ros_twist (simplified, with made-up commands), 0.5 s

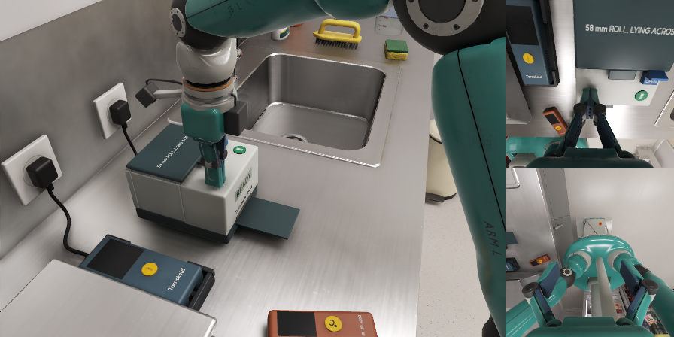R 298 56 378, 0 0 -100, 0 -100 0, 96. L 204 599 126, 0 0 -100, 100 0 0, 0. Camera -191 384 495, 73 29 -62, 36 -93 0

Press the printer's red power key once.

right_twist: {linear: {x: 0.000, y: 0.000, z: 0.000}, angular: {x: 0.00, y: 0.00, z: 0.00}}
right_gripper: {position: 0.096}
left_twist: {linear: {x: 0.001, y: -0.017, z: 0.054}, angular: {x: 0.00, y: 0.00, z: 0.00}}
left_gripper: {position: 0.020}
